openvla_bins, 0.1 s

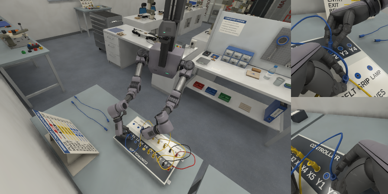R -111 282 935, 68 59 44, -30 77 -57, 1, tips 14 34 124, 21 55 126, 5 45 63, -12 43 56, -28 40 51. L -14 250 985, -28 12 95, 83 -47 30, 1, tips 13 -36 125, 21 -58 126, 5 -45 64, -12 -42 57, -28 -40 52. Base. Camera 936, 6 -73 -68

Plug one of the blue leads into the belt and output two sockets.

128 128 128 128 128 128 0 128 128 128 128 128 128 128 128 128 128 128 128 128 128 128 128 128 128 128 128 128 0 128 128 128 128 128 128 128 128 128 128 128 128 128 128 128 128 128 128
